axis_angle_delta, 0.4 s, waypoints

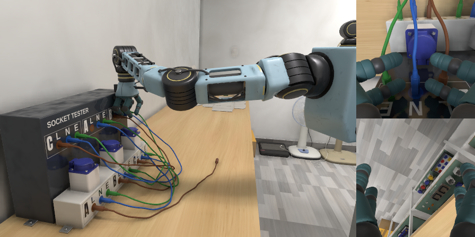R 345 -250 276, 0 0 -100, 0 100 0, 112, tips 19 -66 131, 19 66 131, -19 66 131, -19 -66 131. L 435 606 176, -1 -2 -100, -84 54 0, 29, tips 19 23 109, 19 -22 109, -19 -20 108, -19 20 107. Base. Camera -477 690 416, 93 -27 -26, -28 -96 0

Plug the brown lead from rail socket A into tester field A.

right position: 0.0 -0.1 0.0; rotation: -0.94 0.32 0.08 0.1; index: 0.0 0.0 0.0
left position: -0.1 -0.4 1.2; rotation: -0.76 0.63 -0.12 0.5; gripper: 3.0; thumb: 0.0 -0.1 0.0; index: 0.0 -0.2 0.0; middle: 0.0 -0.7 0.2; ring: 0.0 1.0 0.4
base: 0.0 0.0 0.0
